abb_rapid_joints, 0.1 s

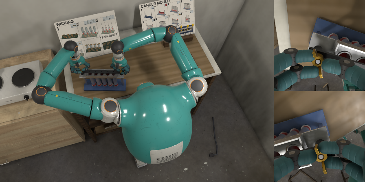R joints 119 23 -75 94 -73 87 38, 342 111 1047, 0 1 -100, -52 -85 -1, 4, tips 0 -12 129, 12 7 129, -12 12 130. L joints 105 93 -82 111 -72 89 -51, 411 347 1052, 0 0 -100, -2 -100 0, 4, tips 0 12 129, 12 -13 131, -12 -7 130. Torso joints 469. Base. Camera -417 200 2193, 46 -11 -88, -27 -96 -2
T_ROB_R: MoveAbsJ [118.8,23.0,-75.4,94.4,-73.0,87.0,37.9], vmax, fine, tool0;
T_ROB_R: g_MoveTo 4.2;
T_ROB_R: Set_thumb [0.0,-11.6,128.8];
T_ROB_R: Set_index [11.5,6.9,129.4];
T_ROB_R: Set_middle [-11.5,12.5,130.3];
T_ROB_L: MoveAbsJ [104.8,93.5,-82.2,111.5,-72.2,88.9,-51.1], vmax, fine, tool0;
T_ROB_L: g_MoveTo 4.4;
T_ROB_L: Set_thumb [0.0,11.7,128.7];
T_ROB_L: Set_index [11.5,-12.6,131.3];
T_ROB_L: Set_middle [-11.5,-6.9,129.8];
Set_torso [468.8];
Set_base [0.0,0.0,0.0];

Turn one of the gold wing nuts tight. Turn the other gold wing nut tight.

T_ROB_R: MoveAbsJ [119.0,22.8,-75.4,94.3,-73.0,86.9,38.5], vmax, fine, tool0;
T_ROB_R: g_MoveTo 0.0;
T_ROB_R: Set_thumb [0.0,-4.7,124.6];
T_ROB_R: Set_index [11.5,2.3,127.0];
T_ROB_R: Set_middle [-11.5,4.9,127.1];
T_ROB_L: MoveAbsJ [104.7,93.1,-82.2,111.1,-72.3,88.9,-51.5], vmax, fine, tool0;
T_ROB_L: g_MoveTo 0.0;
T_ROB_L: Set_thumb [0.0,4.6,124.2];
T_ROB_L: Set_index [11.5,-2.8,126.3];
T_ROB_L: Set_middle [-11.5,-1.6,126.4];
Set_base [-0.1,-0.2,0.0];
